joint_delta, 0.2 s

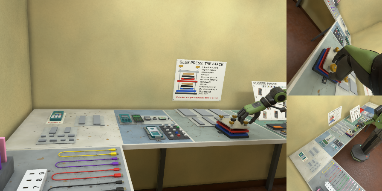R joints -39 19 126 -44 -14, 295 -251 88, 18 -36 -91, 91 41 2, 36, tips 15 21 124, 21 73 125, 4 72 126, -12 73 122. Torso joints 825. Base. Camera 533 1052 478, 28 -93 -23, -95 -30 7

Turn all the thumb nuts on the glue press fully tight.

R500501500500503492t500504500i500496500m500494499r500495500 B500500500
